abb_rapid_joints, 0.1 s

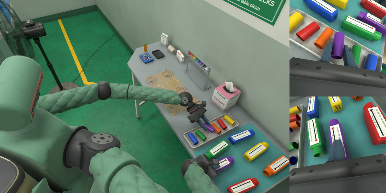R joints 57 123 -104 143 -3 -59 -62, 311 -709 53, 53 -61 -59, -76 -65 0, 0. L joints 66 -21 -86 65 -80 45 -45, 538 -639 43, -34 -76 -56, -91 41 0, 29. Torso joints 618. Camera -162 -522 1016, 63 24 -74, 32 -95 -3
T_ROB_R: MoveAbsJ [56.6,123.4,-103.6,143.1,-3.1,-58.5,-61.9], vmax, fine, tool0;
T_ROB_R: g_MoveTo 0.0;
T_ROB_L: MoveAbsJ [66.2,-20.5,-86.1,65.0,-79.7,44.9,-44.9], vmax, fine, tool0;
T_ROB_L: g_MoveTo 28.8;
Set_torso [618.3];

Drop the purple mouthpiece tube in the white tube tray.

T_ROB_R: MoveAbsJ [55.8,124.6,-101.4,143.3,-1.1,-57.1,-63.0], vmax, fine, tool0;
T_ROB_R: g_MoveTo 0.3;
T_ROB_L: MoveAbsJ [65.7,-20.6,-86.2,64.6,-79.6,44.8,-45.6], vmax, fine, tool0;
T_ROB_L: g_MoveTo 0.5;
